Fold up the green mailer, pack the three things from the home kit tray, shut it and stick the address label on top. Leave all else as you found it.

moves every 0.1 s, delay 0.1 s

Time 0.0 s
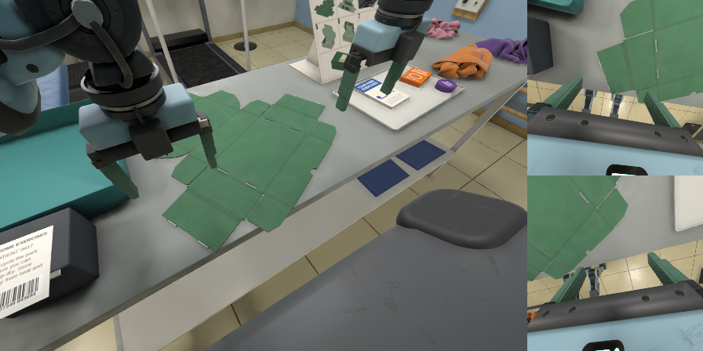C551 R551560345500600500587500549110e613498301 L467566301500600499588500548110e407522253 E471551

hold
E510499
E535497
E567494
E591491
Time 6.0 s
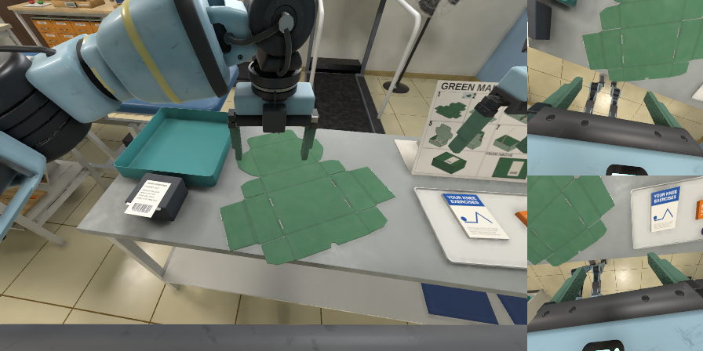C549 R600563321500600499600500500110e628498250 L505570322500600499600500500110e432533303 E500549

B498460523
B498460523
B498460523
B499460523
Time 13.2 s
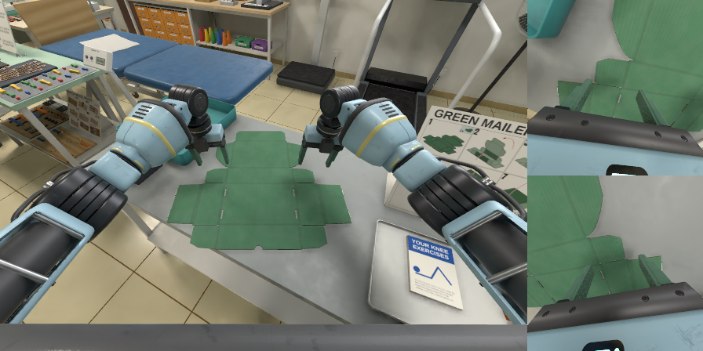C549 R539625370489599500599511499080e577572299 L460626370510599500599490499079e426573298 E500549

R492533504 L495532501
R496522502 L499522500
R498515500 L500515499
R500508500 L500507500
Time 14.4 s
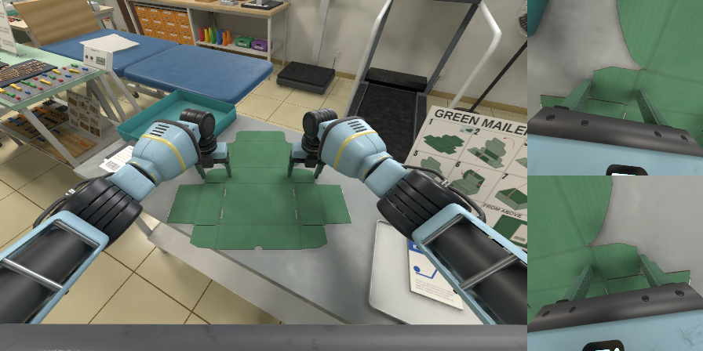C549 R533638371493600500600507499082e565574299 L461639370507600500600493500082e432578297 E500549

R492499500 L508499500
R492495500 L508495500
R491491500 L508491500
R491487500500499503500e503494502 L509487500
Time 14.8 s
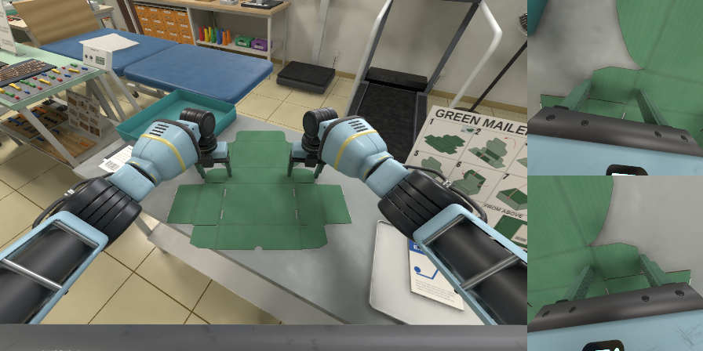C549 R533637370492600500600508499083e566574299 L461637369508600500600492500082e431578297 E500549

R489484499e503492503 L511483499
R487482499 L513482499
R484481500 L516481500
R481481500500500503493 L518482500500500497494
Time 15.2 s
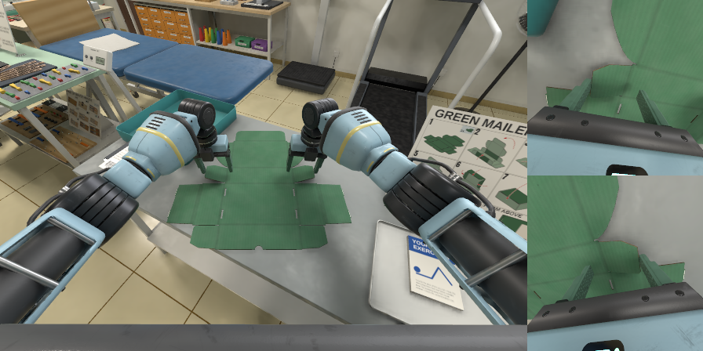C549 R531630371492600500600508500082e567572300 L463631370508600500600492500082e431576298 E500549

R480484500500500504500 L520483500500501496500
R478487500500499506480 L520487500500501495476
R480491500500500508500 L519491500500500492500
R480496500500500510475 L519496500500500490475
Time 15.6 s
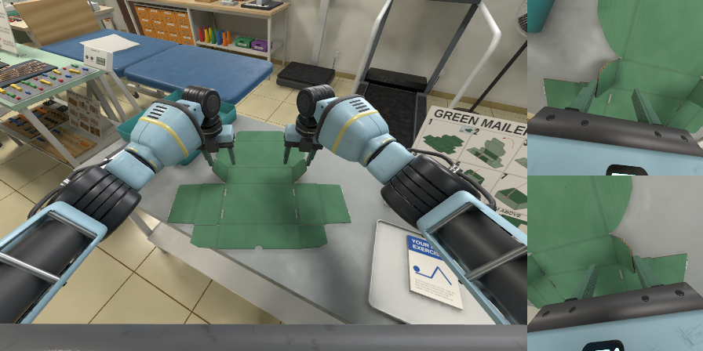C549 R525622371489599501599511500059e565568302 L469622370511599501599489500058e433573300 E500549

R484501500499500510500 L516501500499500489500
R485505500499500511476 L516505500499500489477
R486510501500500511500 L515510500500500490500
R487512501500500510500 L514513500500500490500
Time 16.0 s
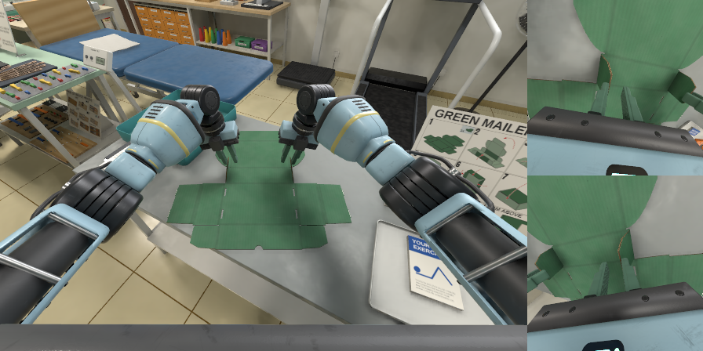C549 R517621370473596500596527500019e565570301 L477621370526596500596474500020e433575298 E500549

R487516501500500509500 L513516500500500490500
R486519501500500509500 L513520500499500491500
R485515501501500509500 L515515501500500492500
R487514500501500507500 L513513500500500493500
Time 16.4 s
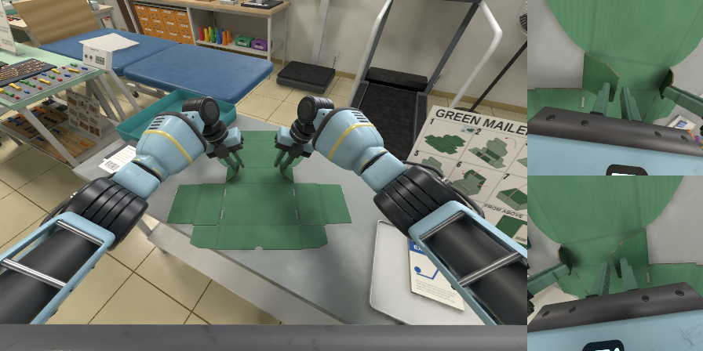C549 R511627370461592500592539500020e563574299 L483628369539592500592461500021e436578297 E500549

R490515499 L510514499
R493514500 L507515500
R496513500 L504513500
R498510500 L502510500
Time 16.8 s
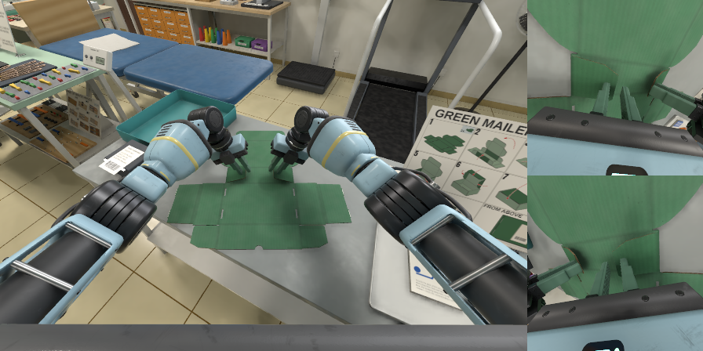C549 R508632370458591500591542500020e560575299 L486633369542591500591458500020e438579296 E500549

R500506500 L500506500
R500499499500500500513 L500499499500500500513
R500481494500500498500 L499482494500500502500e485503499
R501466488500500496520 L499466488500500504522e478503498
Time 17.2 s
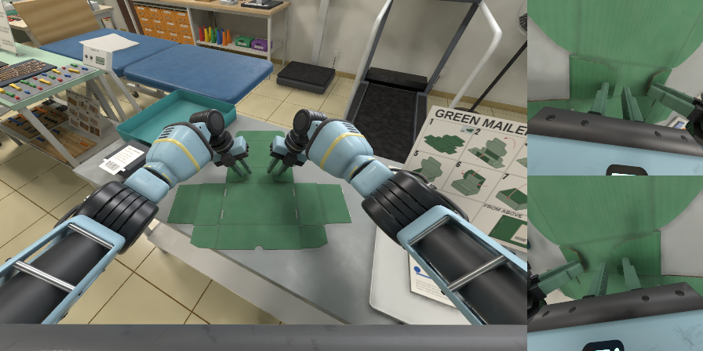C549 R508631369459591500591541500033e561576298 L486631368541591500591459500033e437580296 E500549

R507473477500500494500 L493473477500500506500e474510493
R513491467499500492500 L487490466500500508500
R517503461499500491514e535518488 L482503461500500509514
R523505455499500490500e540517484 L476506456500500510500
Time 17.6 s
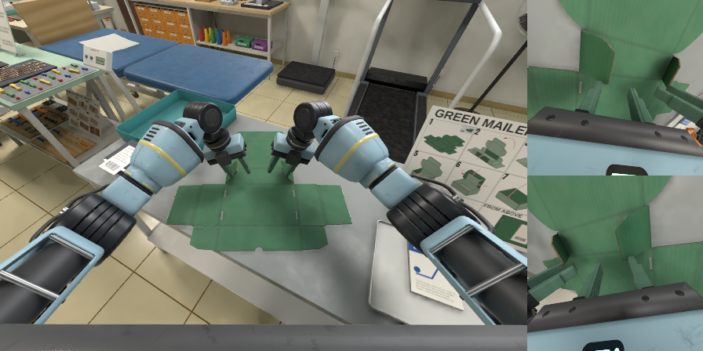C549 R513624357470595501595530500060e575582295 L482625356531595501595469500060e424587291 E500549

R530508448499500489515 L470508449499500510515
R535512444499500489500 L465511445499500510500
R537513444499499490506 L463513445499500510506e457513471
R535517445499499492500 L464517445499500508500e456508469
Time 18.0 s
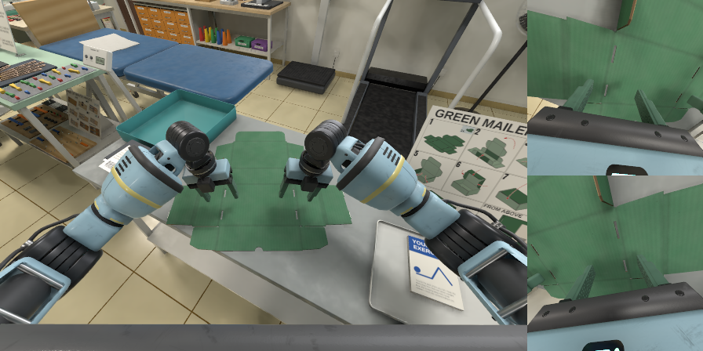C549 R525628337483599501599517499080e589588288 L469628336518598501598482500080e412594282 E500549

R531521447499500494500 L468520447499500506500
R520516463 L480516464
R508507485 L492507485
hold
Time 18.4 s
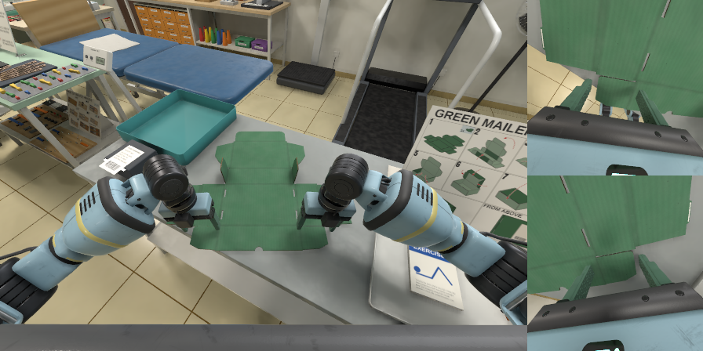C549 R536634319489599501599511500080e604593276 L459634318511599501599489500080e396597270 E500549

L500501501
hold
hold
R500505500 L500505499
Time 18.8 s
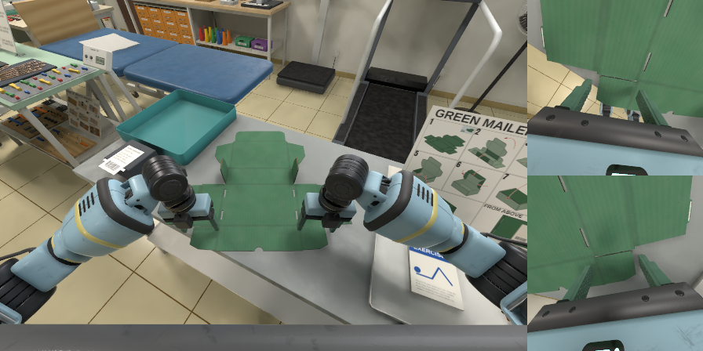C549 R536634319490599500599510500080e604593275 L459634318511599500599489500080e395597269 E500549

R500509500 L500509499
R499511499 L500511499
R498510499 L501510499
R495507499 L506507499
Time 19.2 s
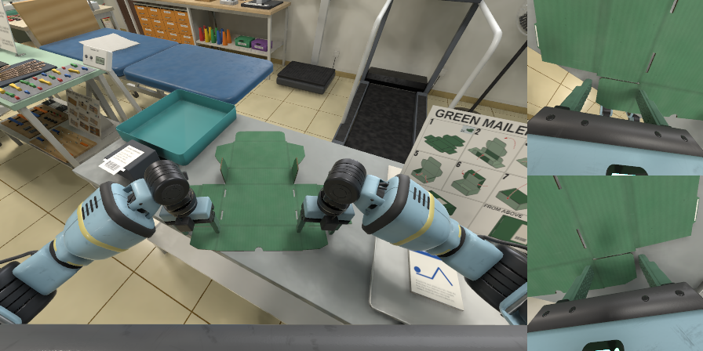C549 R535638319490599501599510500081e604594275 L459638318511599500599489500080e396599268 E500549

R491505500 L510505499
R487505500 L513505499
R485504500 L515504499
R488503499 L512503499
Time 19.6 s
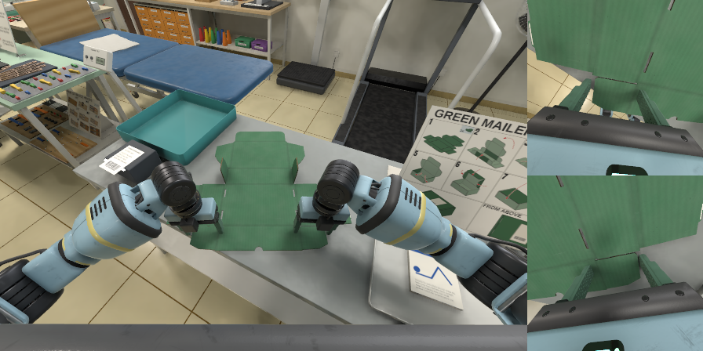C549 R533638319492600500600508500083e601595276 L461638318508600501600492500081e398599269 E500549

R491502499 L508502500
R491499499500499504500 L508499500
R491495499500499504507 L508496500
R491491500 L508491499500500496507
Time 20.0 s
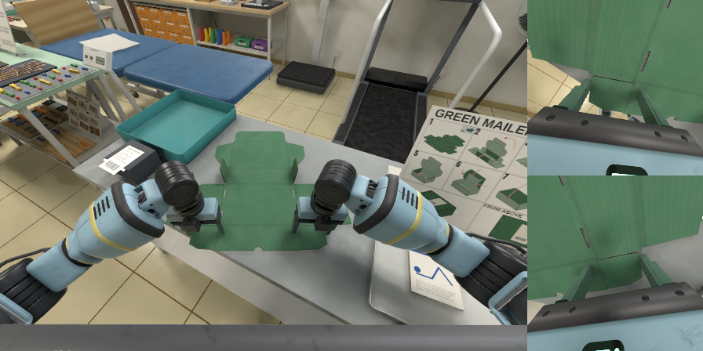C549 R533638319493600500600507500084e600595276 L461638318507600500600493501083e399599269 E500549

R491487499 L509487499
R489484499 L511484499e500492508
R487482499 L513482499500501497500e498486513
R484482499e493494509 L516482499e499484515
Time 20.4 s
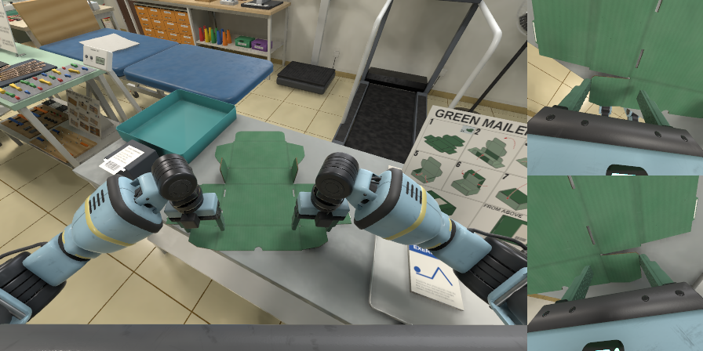C549 R532632319493600500600507500083e600594278 L462632318508600500600492501083e398597272 E500549

R481483499500500504490e494491511 L518483500500501496490e501485514
R480484499e493491511 L520484500e502486513
R479487499500499506500e495493509 L522487500500500494479e502488511
R480492499499499509482e498498503 L520492500500500491500e500495505
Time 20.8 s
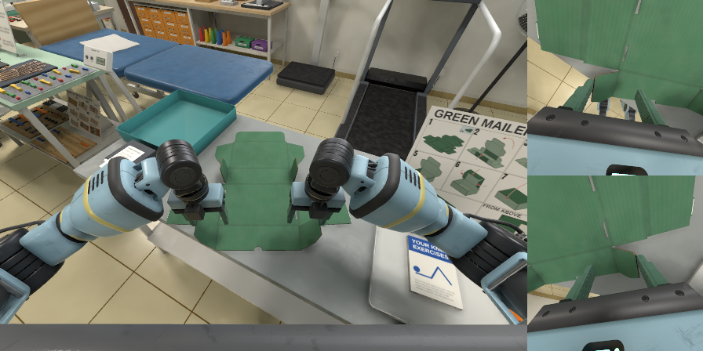C549 R526623319491600501600509500075e597588285 L468623318508600500600492501061e399588281 E500549

R483495500499500511463 L519497500500501489477
R483501500500500511500 L517501500500501488500
R483505500500500511475 L516505500500500488477
R485510500500500511500 L514510500500500489500
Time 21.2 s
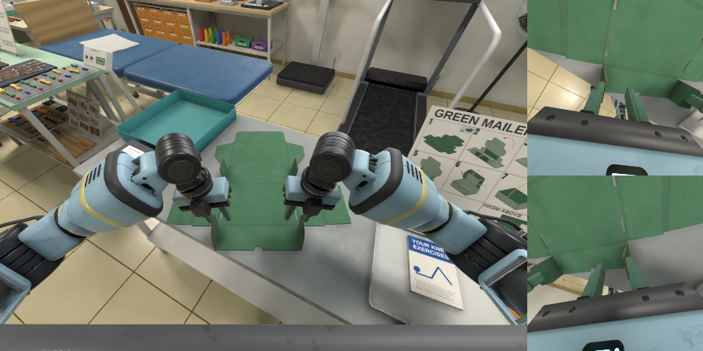C549 R520620319480598500598520500031e596588285 L474620318521598500598479500030e399588280 E500549

R486512500500500510500 L514513500500500490500
R487516501500500509500 L514516500500500491500
R486519501500500509500 L514519500500500491500
R485514501500500509500 L514514501501500491500
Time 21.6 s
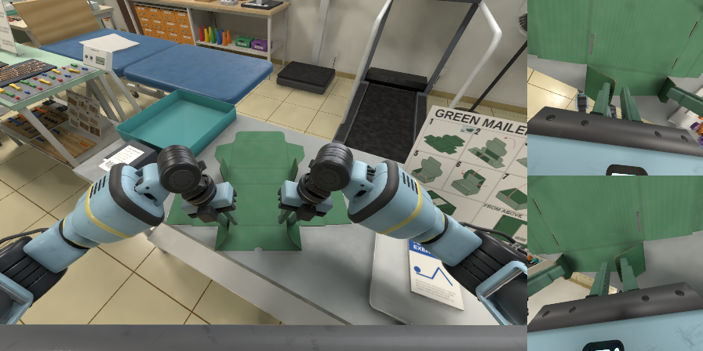C549 R513625318466594500594534500021e596593280 L481625317534594500594466500020e399593276 E500549

R487514499500500507500 L512514500500500493500
R490515499501500504500 L510515500
R493515500 L507515500
R497513501 L504512500
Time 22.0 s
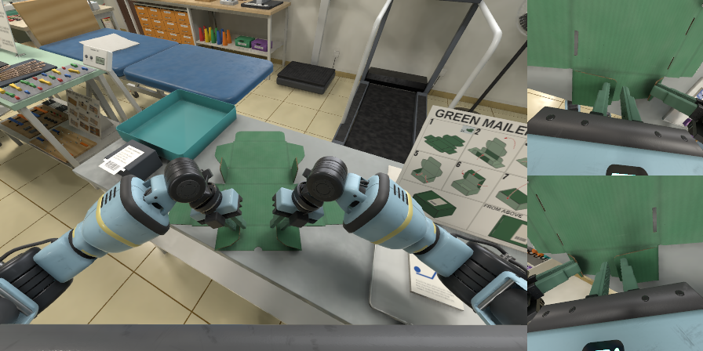C549 R508632319458591500591542500020e594598277 L486632318542591500591458500020e401597273 E500549

R499510500 L502510500
hold
R500499501499500500513 L500499500500500500513
R501481505499500498500 L499481505500500502500
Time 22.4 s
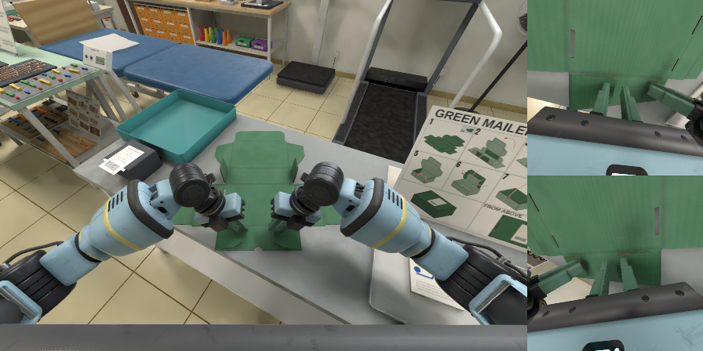C549 R508634319458591500591542500024e594599277 L486634317542591500591458500027e402598273 E500549

R504465513500500495525 L495465513500500505522
R518473528500500490500 L481473528500500509500
R535494540500500486514 L465494540500500513514
R549505538500500487500 L452505538500500513500
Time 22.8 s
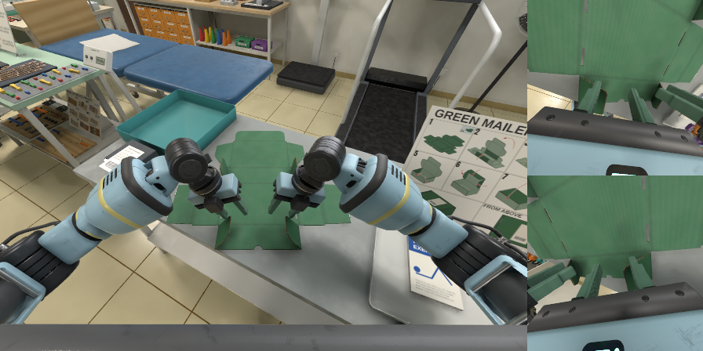C549 R516625330471596500596529500061e592590285 L478625329530595500595470500061e403590281 E500549

R557507528500500490512e521483502 L444506529500500511512
R562507520500500491500 L438507520500500510500
R563508516500500491507 L437509517500500509507
R560515513500500493500 L439516513500500507500e477490490
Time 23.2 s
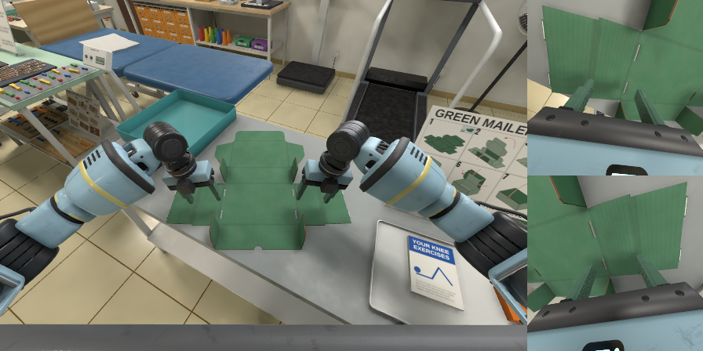C549 R541628340485599500599515500081e602584284 L453628339516599500599484500080e395584280 E500549

R553521510500500495500 L447521510500500506500e480493488
R533516505 L468515505
L489506501
R500500500501500499500
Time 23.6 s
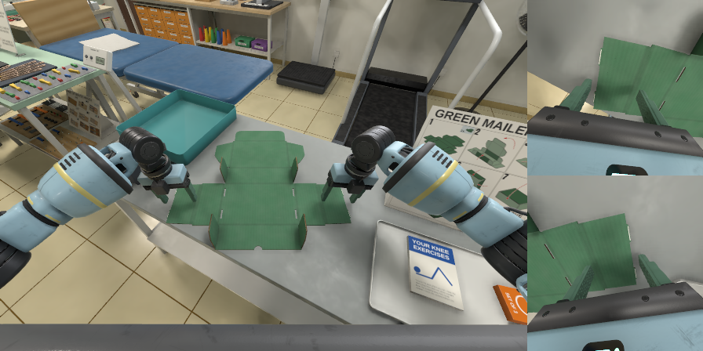C549 R556634343489599499599511500081e608583280 L438634341511599500599489500080e390583277 E500549

hold
hold
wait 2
L501500500
hold
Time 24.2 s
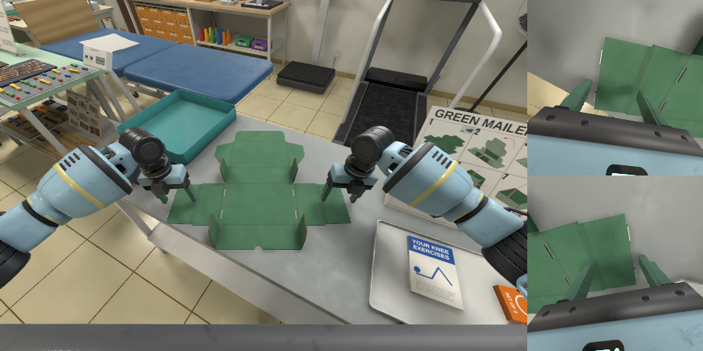C549 R556634343490599500599510500081e608583281 L438634341510599500599490500080e390583277 E500549

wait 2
R500505501 L500505501
R499510501 L500510501
R499513501 L500512501
R498511502 L500511502
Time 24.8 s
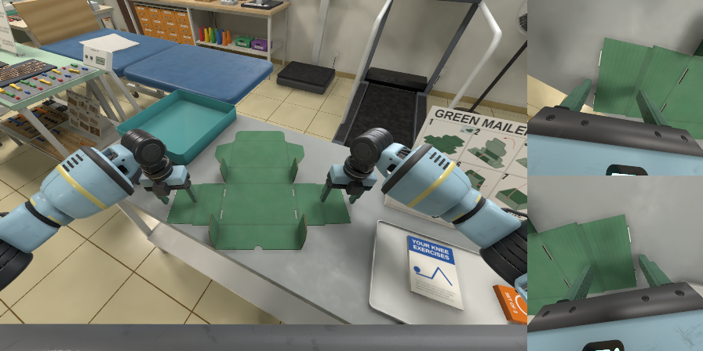C549 R556636343490599500599510501081e607585280 L438637342511599500599489500080e391584277 E500549

R495507501 L504507501
R490504500 L509505500
R487504500 L513504500
R487504500 L515504500500500498500
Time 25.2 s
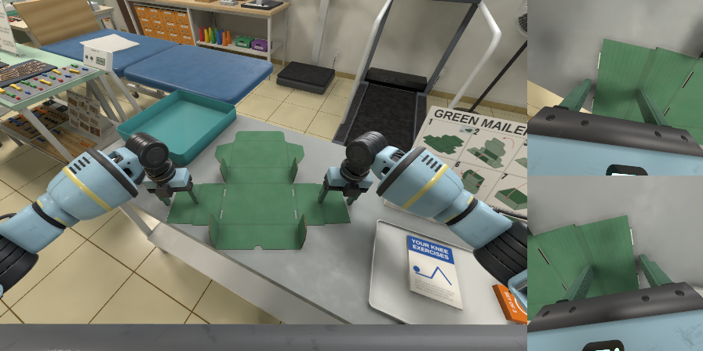C549 R554638344491600500600509500082e605585282 L439639343509600500600491500082e392585278 E500549

R490501500 L512501500
R492497500 L510498500
R491492500500500502500 L510493500500501497500
R491487500 L510487500500501498500
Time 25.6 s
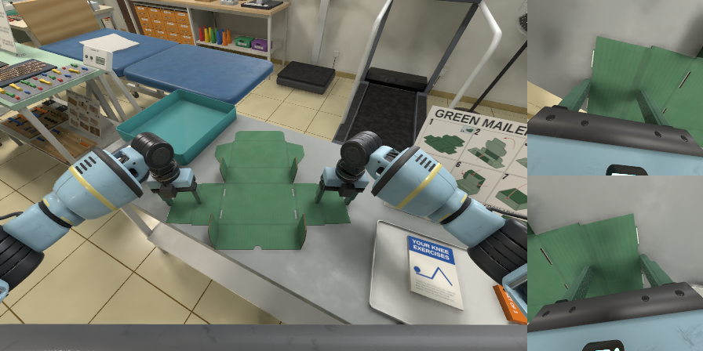C549 R553638343493600500600507500083e604585282 L441638342507600500600493501083e393585278 E500549

R489483499500499501507 L511482500501500499507
R487481499500499501500 L513481499500500499500
R484481499500500501500 L515481499500500499500
R482482500500500501500 L517482500500501500500
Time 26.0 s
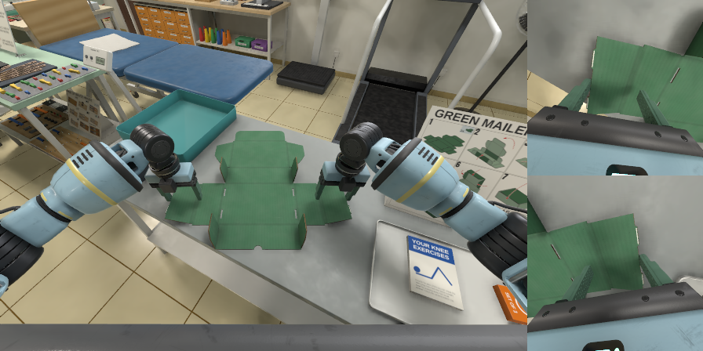C549 R551630344496600500600504500083e602582285 L442631342505600500600495501083e394582281 E500549

R480486499500499500500 L520486500500501500500
R479491500500499500500 L522490500
R477497500500499500500 L524496500500500499500
R475502500500500501500 L526502500500500500500
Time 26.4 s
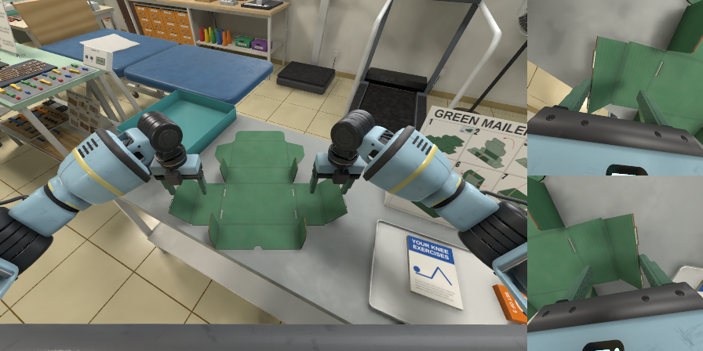C549 R546624344499600500600501500082e599581288 L448625343502600500600498501082e397581284 E500549

R472506500500500501500e484502507 L527507500
R472511500e484503506 L527511500500501498500
R476514500499499503500 L524514500
R486516500 L516516500
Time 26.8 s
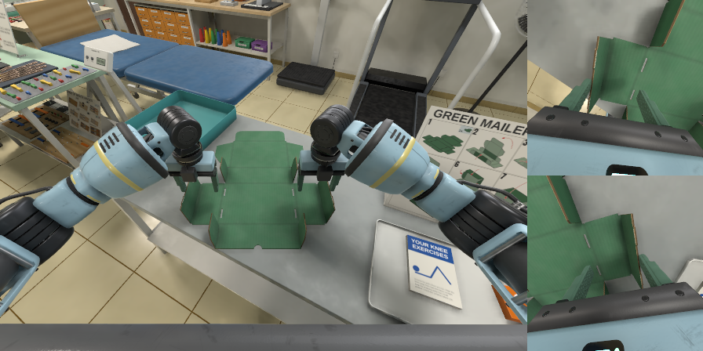C549 R536622345503600501600497499081e591579293 L457622343497600501600503501081e405580290 E500549

R506514500 L495515500
R524510500 L476510500499500497500e478501489
R531500500 L469500500e473496489
R522487499 L478487499499501496500
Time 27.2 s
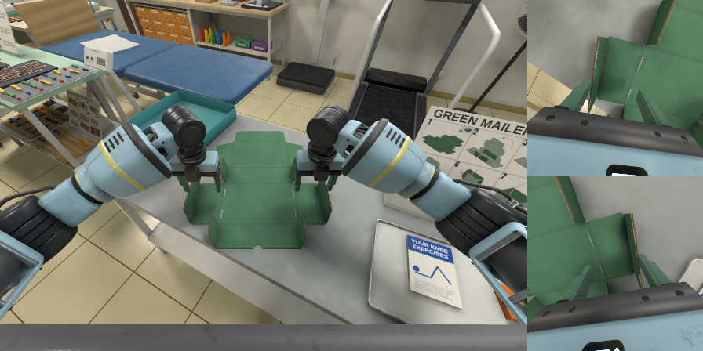C549 R538622344503600501600497500081e592579293 L456622343496600501600504500081e404580289 E500549

R496472498500496503500e507484504 L502472497501505496500e490485502
R471468495501491503506e491478513 L523468492502512496500e501480509
R462482489501481504500e487487510 L524482485502523496500e498488503
R465496485500471505512 L515496479502532496503
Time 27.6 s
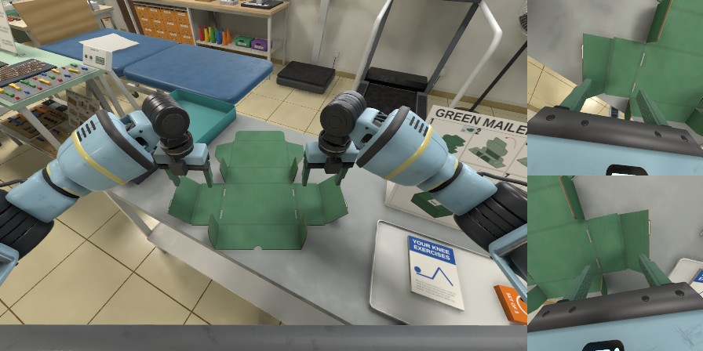C549 R535611342499600501599501510086e594572294 L457612340502600502599498487081e399573289 E500549

R467503482500466505500 L509503476502537495500
R466502481501466505505 L508502475503538495500
R467502481502466505500 L509502475503538495500
R466504482501466506505 L509503475503538495500
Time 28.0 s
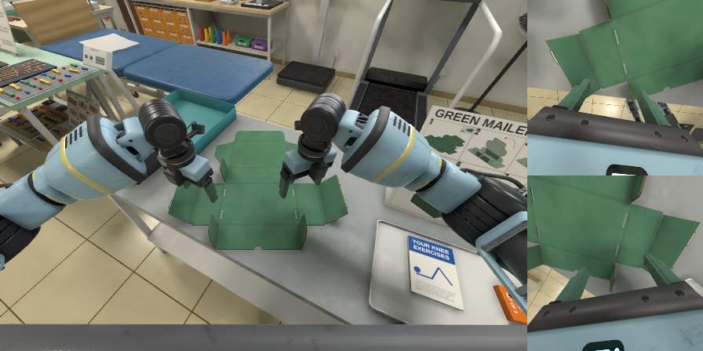C549 R520612334491600500582507557098e589574295 L461612329510599503578494437084e393574284 E500549

R464509481500466506500 L509505476503537495500
R459514481499466506504 L509507477504537495500
R455520481498466506500 L510511478506537495500
R452525481497467506504 L510517480507535495500
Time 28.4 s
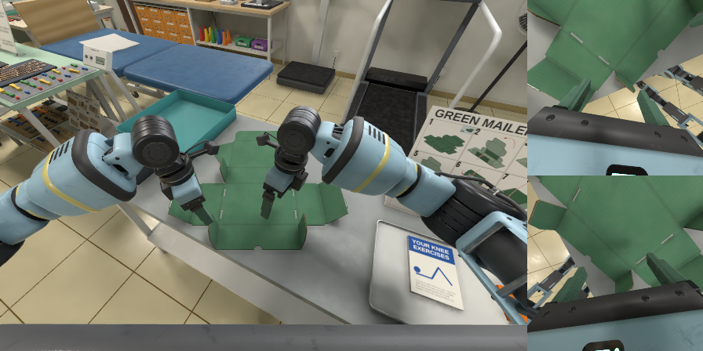C549 R504616326484598493542513590107e579577296 L465614319519598501531495405084e389576280 E500549

R456531482497470505500 L507534486505524496500e494511489
R463534485498474504500 L504548493502513498500
R478533492499485503500e480509497 L501535497501505499500
R493529498 L500512500
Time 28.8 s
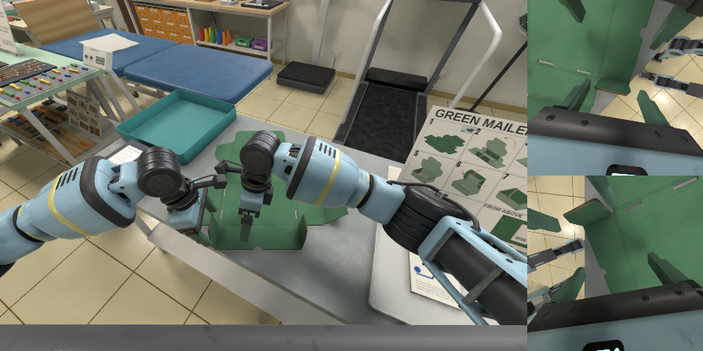C549 R486629318483597482501519598110e565582295 L468629314524597499500499400084e388582275 E500549

R501524500
R501520499500500500500
R501516499 L500501500
R501515499
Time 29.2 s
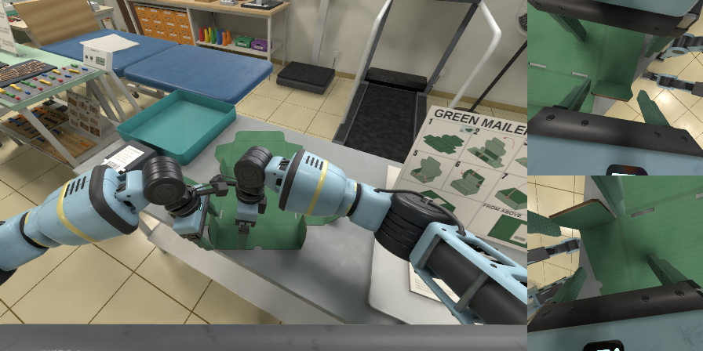C549 R485636319482597484500517599109e565584295 L468630314524597501500501400084e387582276 E500549

hold
hold
hold
hold
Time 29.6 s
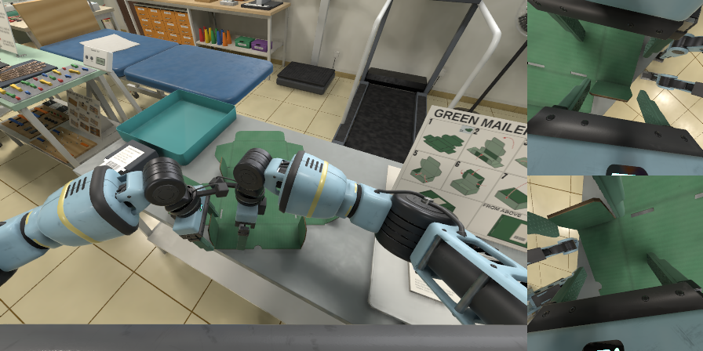C549 R485636319483598486500514599108e565584295 L468630314524597500500500400084e387582276 E500549

L499500503
L498500504
hold
L499501503
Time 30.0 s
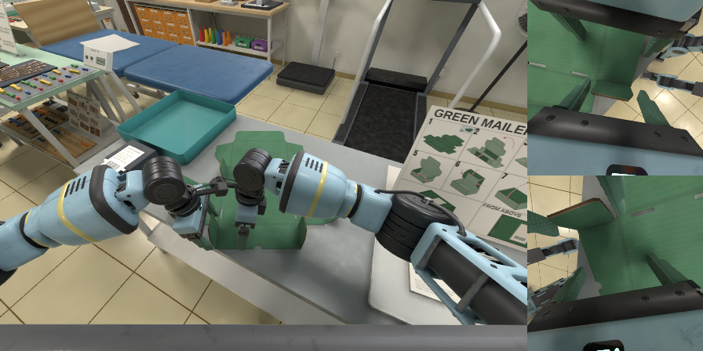C549 R485636319483598486500514599108e565584295 L467630315524597500500500400084e387582276 E500549

hold
hold
R502513497 L499501507
R503513495 L498501513
L498497515499497501500
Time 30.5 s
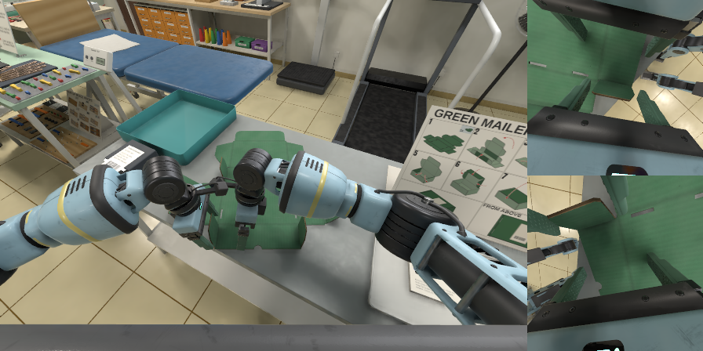C549 R486636319483598486500514599109e565584295 L467630316524597500500500400084e387582276 E500549

L498491514498493502500
L497486517498492503500
L497485521499492505500
L499486525500493507500
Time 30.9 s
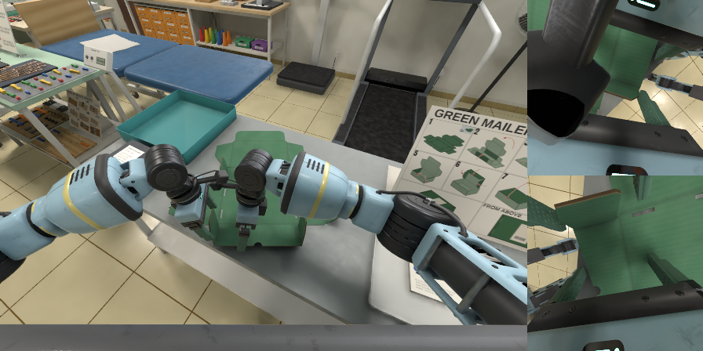C549 R486636319482598487500513599110e566584295 L466627321522598499507497400085e390580279 E500549

L500488528501495509500
L501492530502499510500
L502497531502504509500
L504502530502509508500
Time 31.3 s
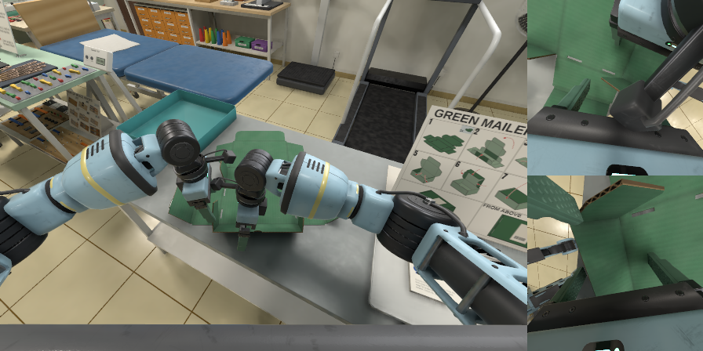C549 R486636319482598487500513599110e566584295 L467620332509600499512498401084e400575289 E500549

L504506527502511506500
L503509521502508504500
L500511516
L499509509
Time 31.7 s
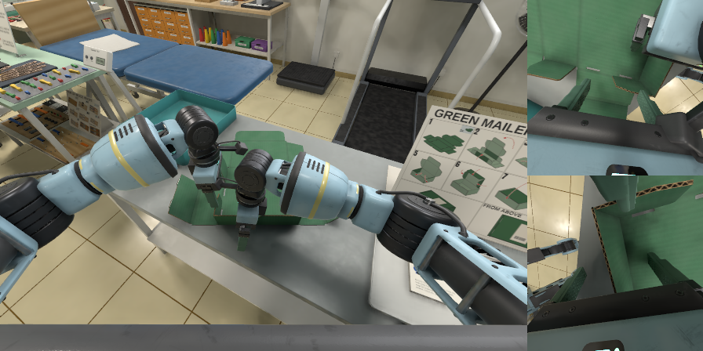C549 R486636319482598487499513599110e566584295 L469621341502600499500499400084e408572294 E500549

hold
hold
L499507501501500500500
R503513497493500499473
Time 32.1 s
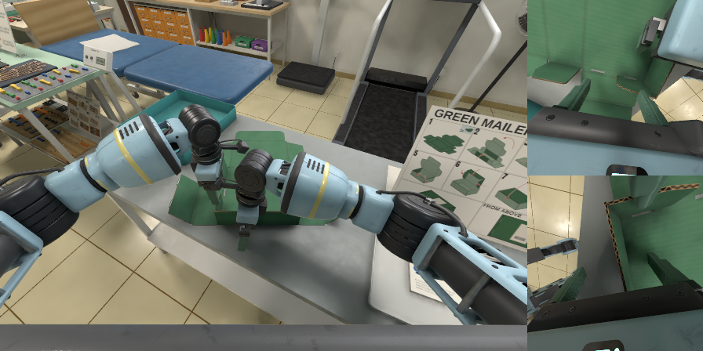C549 R486636319482598487499513599110e566584295 L469622342502600499500499400083e408573294 E500549

R503515500495501499500 L499507501501500500503
R502516501497501499460 L499506501501500501503
R502517501498501499500
R502516501498500499471
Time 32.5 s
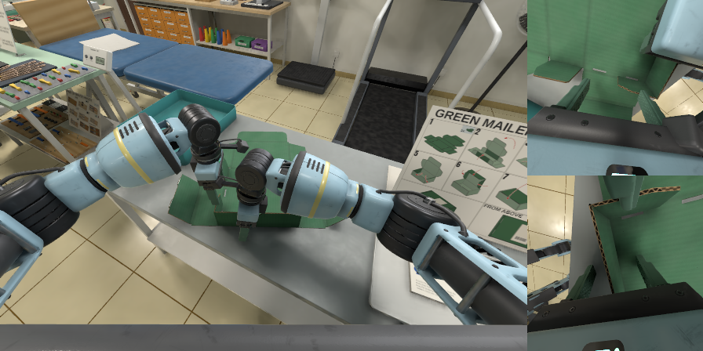C549 R486637322482598491500509600062e566584295 L468622342502600499500499400086e408572294 E500549

R502517503499500499500 L499506500
R502517503499500499485 L499505502502500500500
R502517504499501499500 L498493513501500497500
R502517502498501499500 L497482526501500495500
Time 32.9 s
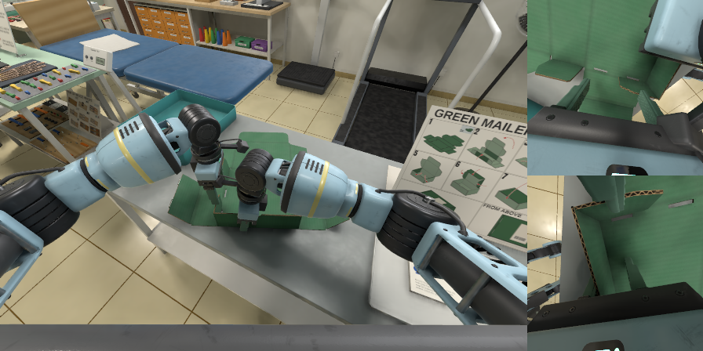C549 R486638325482598497500503600034e566583295 L468621344503600499500499400086e408572294 E500549

R502516502 L497483541
R502516502497500500500 L498495549500500500500
L499503547500500502500
L499506541
